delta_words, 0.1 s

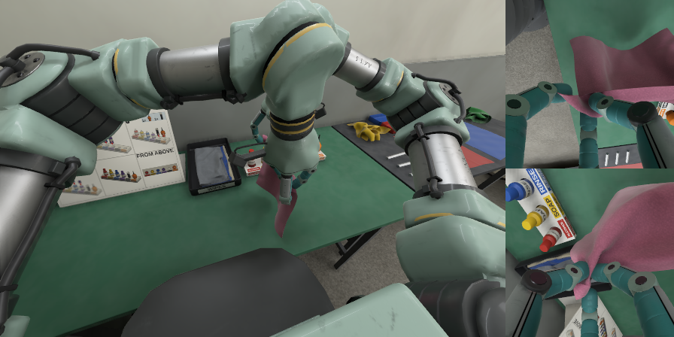R 50 269 399, -17 97 16, -60 3 -80, 14, tips 0 -8 146, 5 6 146, -25 14 146. L 79 270 238, 15 98 14, -67 0 74, 15, tips 0 8 147, 25 -14 147, -8 -6 146. Base. Head -17 43. Camera 506, 0 68 73, 100 0 0

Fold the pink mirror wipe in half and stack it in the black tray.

R left 4 up 21 away 4 tipaway 1 cw 2 tipleft 1 close 14t500504498i498496498m500500500 L left 9 up 21 away 3 tipaway 1 cw 2 close 15t500497499i500499500m504504498 B500500500 E500500
